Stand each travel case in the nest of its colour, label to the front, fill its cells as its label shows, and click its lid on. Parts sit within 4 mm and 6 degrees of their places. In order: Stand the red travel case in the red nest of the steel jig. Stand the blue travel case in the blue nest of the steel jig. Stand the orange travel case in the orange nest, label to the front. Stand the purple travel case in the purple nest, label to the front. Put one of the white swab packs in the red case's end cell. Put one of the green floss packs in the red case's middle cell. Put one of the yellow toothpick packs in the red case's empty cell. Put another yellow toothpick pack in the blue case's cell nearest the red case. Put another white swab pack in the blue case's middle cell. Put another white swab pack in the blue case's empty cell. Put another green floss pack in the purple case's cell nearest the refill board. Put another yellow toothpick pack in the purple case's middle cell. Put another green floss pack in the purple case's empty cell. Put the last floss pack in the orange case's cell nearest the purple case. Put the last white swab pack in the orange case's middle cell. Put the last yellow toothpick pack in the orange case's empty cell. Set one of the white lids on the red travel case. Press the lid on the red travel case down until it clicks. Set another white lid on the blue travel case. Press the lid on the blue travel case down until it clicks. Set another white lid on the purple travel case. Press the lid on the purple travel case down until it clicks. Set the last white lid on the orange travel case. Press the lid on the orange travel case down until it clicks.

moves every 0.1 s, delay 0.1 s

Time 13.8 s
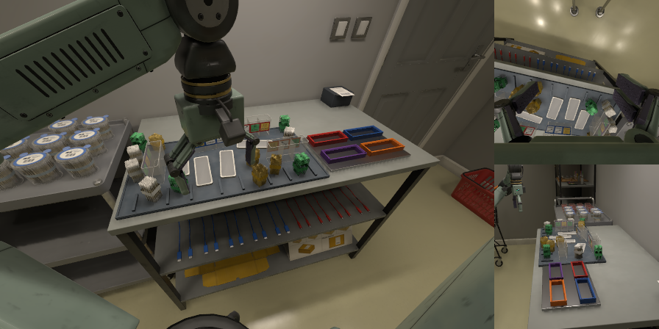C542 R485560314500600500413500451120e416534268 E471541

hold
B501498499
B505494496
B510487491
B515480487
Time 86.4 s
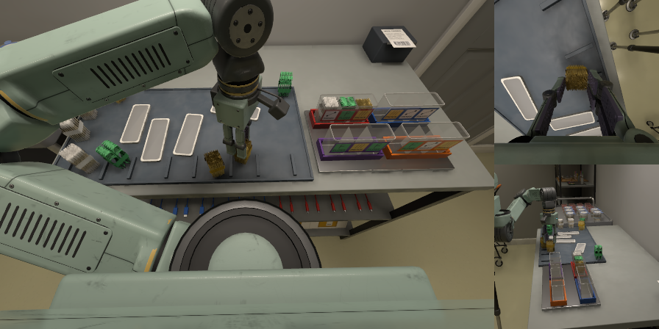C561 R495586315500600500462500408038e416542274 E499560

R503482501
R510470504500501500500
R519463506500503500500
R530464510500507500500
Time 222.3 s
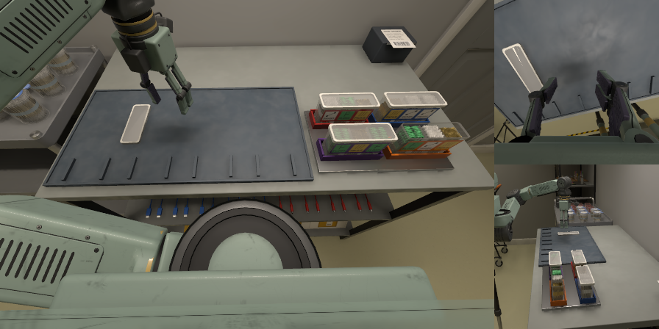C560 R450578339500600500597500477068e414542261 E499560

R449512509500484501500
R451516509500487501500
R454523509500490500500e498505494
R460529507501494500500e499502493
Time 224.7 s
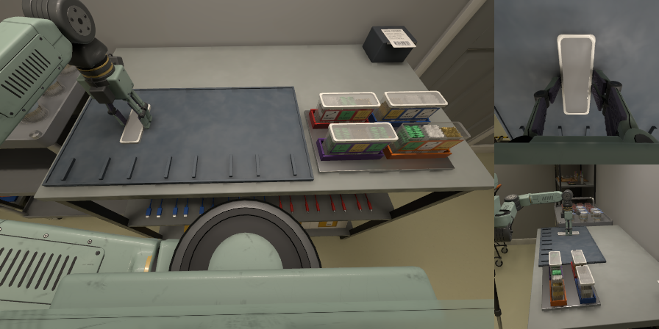C560 R418600344500600500600500503053e411550255 E499560

hold
R501499500
R502491500
R504481500
R514469498
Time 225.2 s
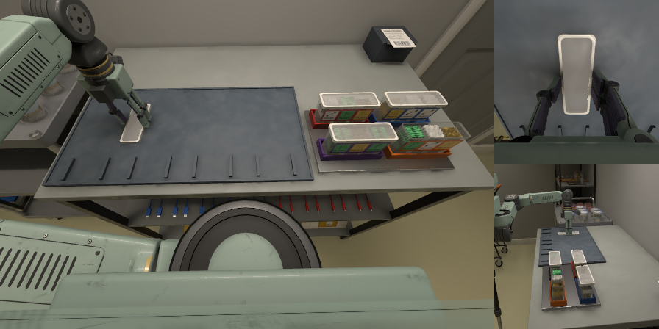C561 R419599344500600500600500503051e411549255 E499560

R525463497500501500500
R537464496500504500500
R545470495500507500500
R549479494500510500500
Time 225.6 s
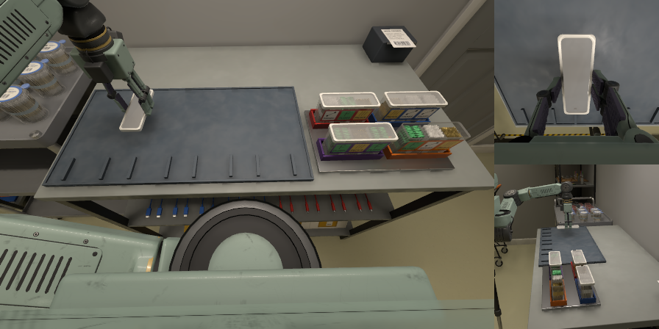C560 R429584343500600500600500500051e413541256 E499560

R552483493499513500500
R553487493499514499500
R554490494499515499500
R555493494500516499500
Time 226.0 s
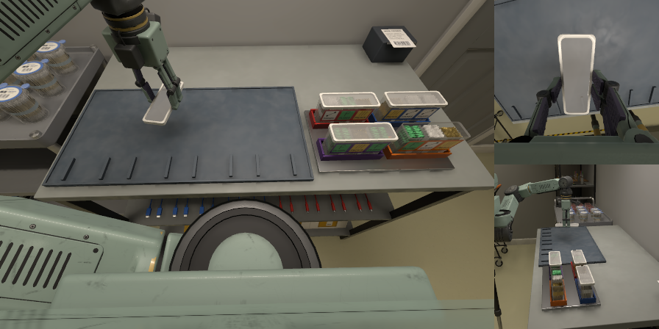C560 R451576341499600500599501483051e416536260 E499560

R555495493500516499500
R555496493500515499500
R555498494499515499500
R555499494500516499500
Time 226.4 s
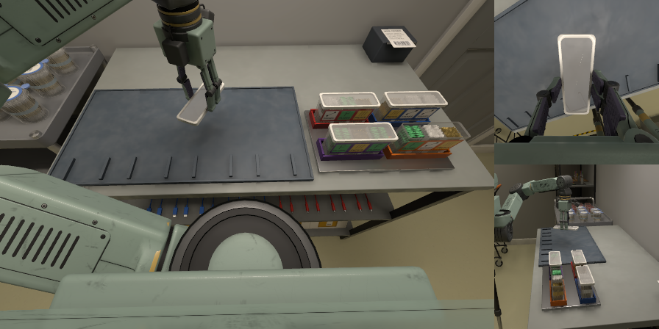C560 R475573338499600500592501461051e419532269 E499560

R555499494500515499500e514500539
R555500493500515500500e516506546
R555501494500516500500e521501543
R554500494500515499500e526497539
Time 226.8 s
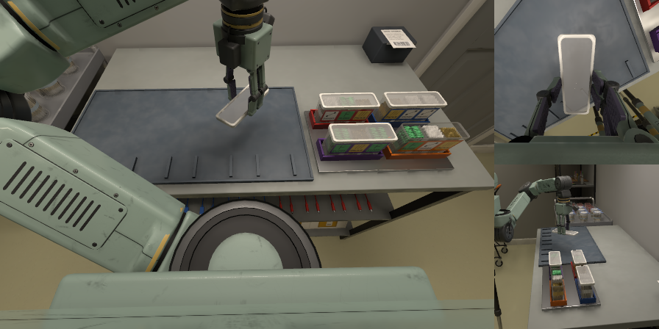C560 R499573335499600500580501440051e426531286 E499560

R555499493499515499500e530505546
R555500493499515499500e534505546
R555501494500516499500e538498539
R555500493501516499500e543501539
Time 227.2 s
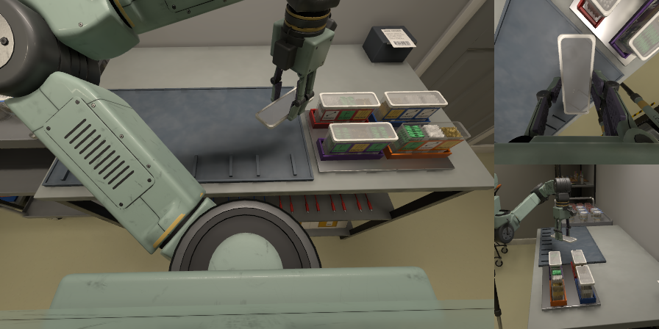C561 R522573333499600499565500424051e439531305 E499560

R554500493500515499500e546508539
R554501494500515499500e548504533
R556500494500515500500e551498526
R555500493500515500500
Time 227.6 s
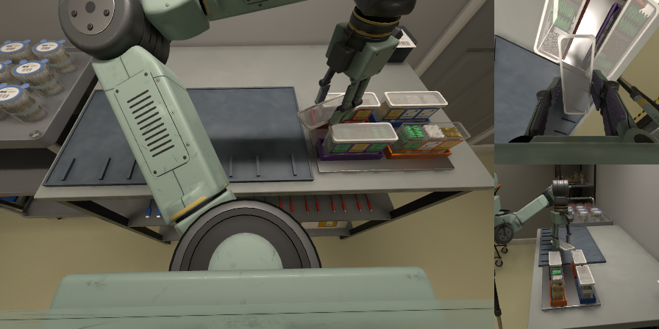C561 R546573330500600500545500411051e459532321 E499560

R554501494501515499500
R555501494501516499500
R555500493500515499500
R556500494500514499500
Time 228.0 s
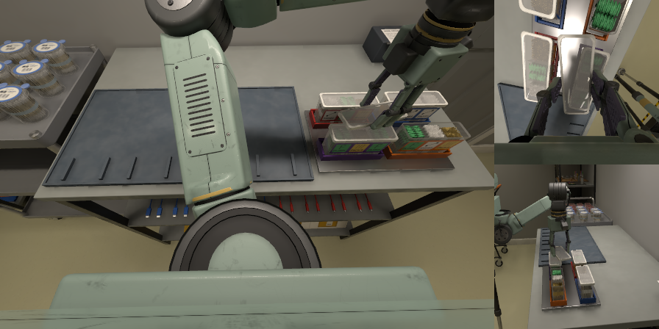C561 R570573327499600500523500403051e482530329 E499560

R554501494500512499500
R555502494501509499500
R551502495501505499500
R540503496500503499500
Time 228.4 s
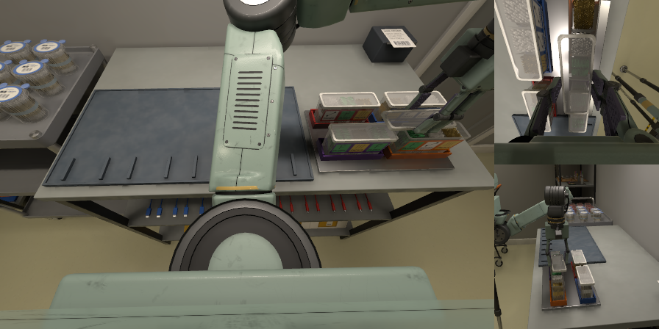C561 R594574324499600500506500400051e506531330 E499560

R526504498
R512502500
R503500501
hold
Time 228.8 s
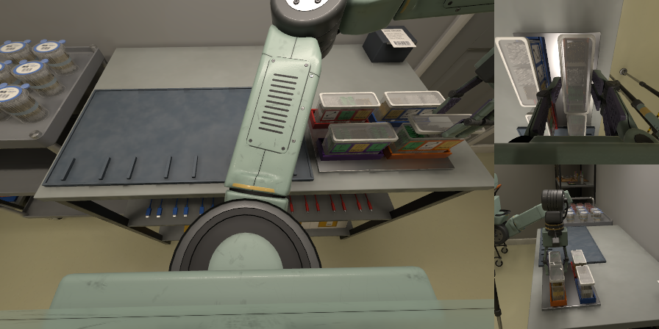C561 R607575323499600499503499400051e519532329 E499560

hold
R498504500501500499500
R497508500501500498500
R498510500
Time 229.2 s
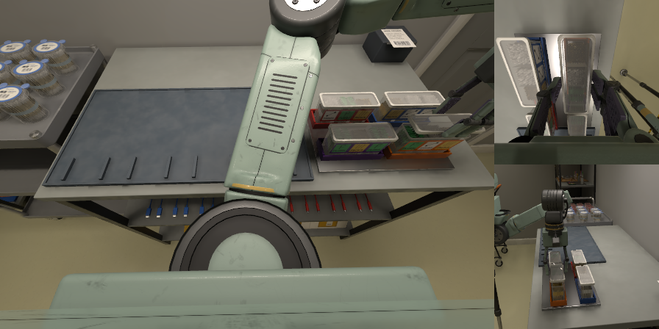C560 R606576323500600500503500400051e518532329 E499560

R499511500
R500510500
R500507500
R500503500
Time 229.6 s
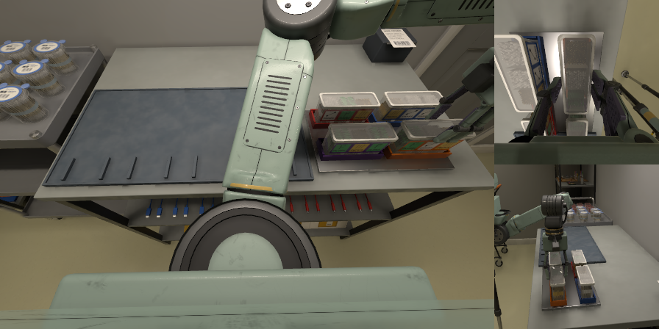C561 R606580323501600501503501400051e516534330 E499560

R500501500
hold
hold
R500501500500501499509
hold
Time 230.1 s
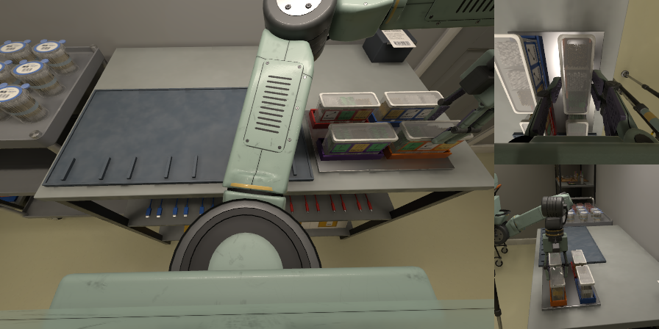C560 R606581323501600500503500400051e516534330 E499560

hold
hold
R500498500500499501500
R500496500
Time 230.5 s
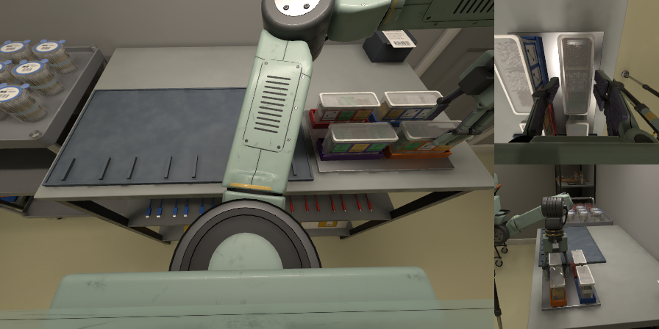C560 R606581323502600500502500400060e516534331 E499560

R500494500500500501500
R500493500
R500495500500500501500
R500497500
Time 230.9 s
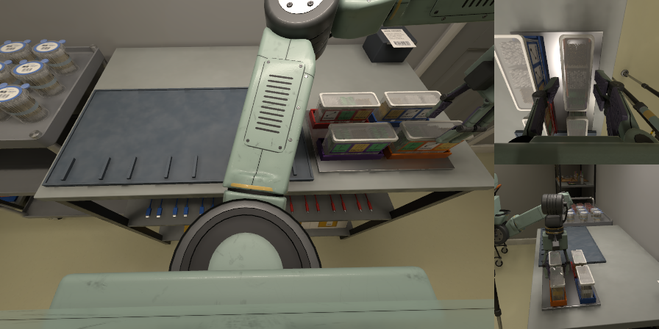C561 R606578323500600500503500400060e517533330 E499560

hold
hold
R500501500500500500478
hold
R500500500
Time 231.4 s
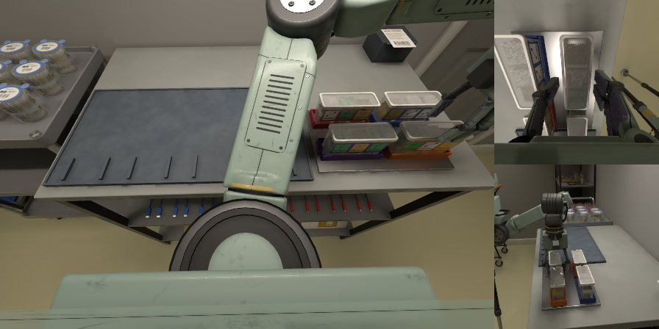C561 R606578323500600500503500400060e517533330 E499560

hold
hold
hold
hold
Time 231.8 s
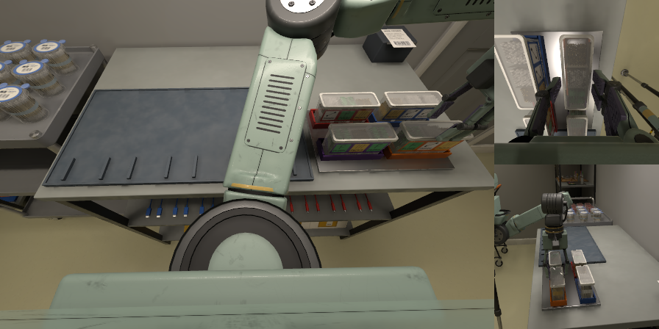C561 R606578323500600500503500400050e517533330 E499560

hold
R500502500
R500505500
R500507500
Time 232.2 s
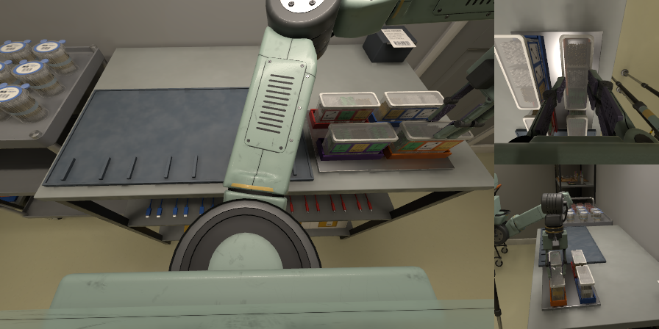C560 R606578323500600500503500400038e517533330 E499560

R500509500
R500512500
R500514500
R501515501
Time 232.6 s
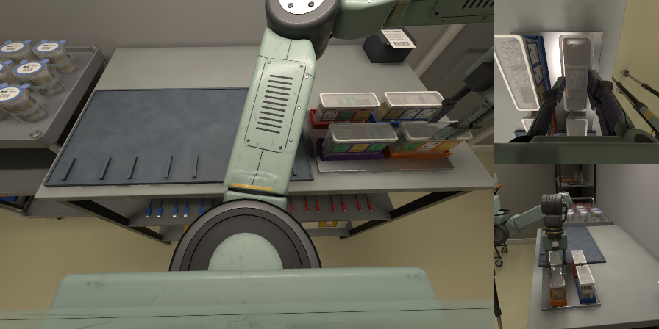C560 R606579323500600501503501400039e517533330 E499560

R501515501
hold
hold
R500505501499500501540
R500493501499500501540
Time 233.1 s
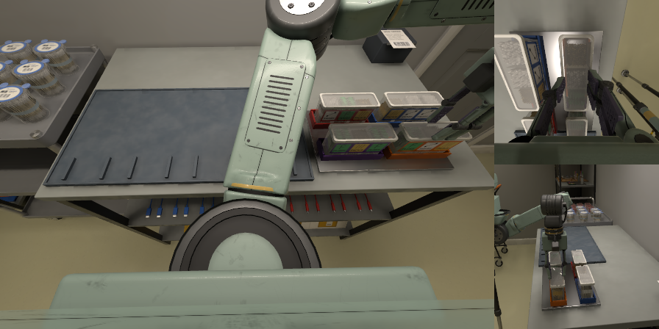C560 R606579323500600501503501400039e518534330 E499560

R499473500500500500540
R496453499501500499540
R487448499500500500540
R476453500500500500540
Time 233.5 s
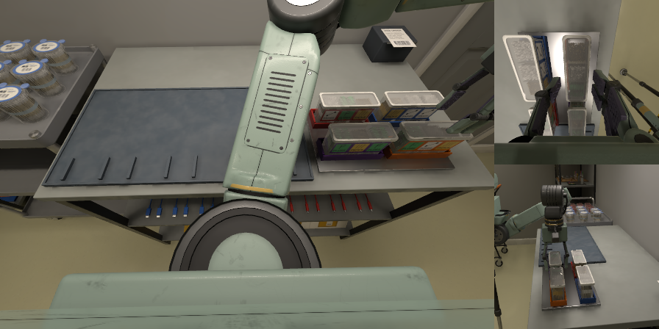C560 R605568323500600500503500400059e517529328 E499560

R462466500500500500540
R451479499500500500540
R447491499500500501534
R447497499
